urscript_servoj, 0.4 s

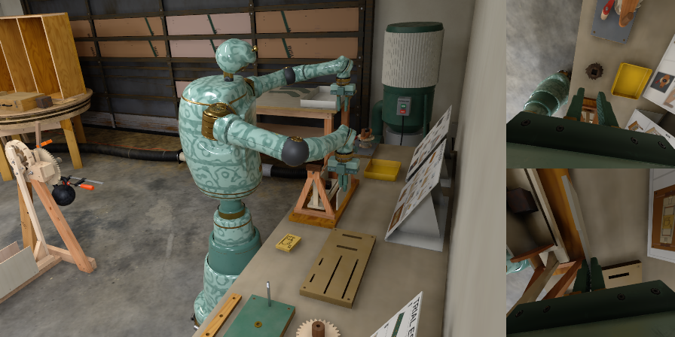R joints 83 29 -91 90 111 -101 19, 492 -131 145, 0 -1 -100, 96 -28 1, 4. L joints 96 60 -80 83 134 -127 -38, 500 410 306, 0 0 -100, 96 -28 0, 24. Torso joints 406. Base. Camera 437 -1552 872, -19 89 -41, 98 17 -7
servoj([1.4540, 0.5025, -1.5946, 1.5628, 1.9404, -1.7578, 0.3330]) # right
rq_move(246) # right
servoj([1.6677, 1.0391, -1.3886, 1.4555, 2.3417, -2.2168, -0.6563]) # left
rq_move(200) # left
set_torso([0.406])
set_base([0.000, 0.000, 0.0000])

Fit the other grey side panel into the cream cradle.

servoj([1.4577, 0.2597, -1.6337, 1.5054, 1.9296, -1.7454, 0.5167]) # right
rq_move(255) # right
set_base([0.000, 0.000, 0.0001])
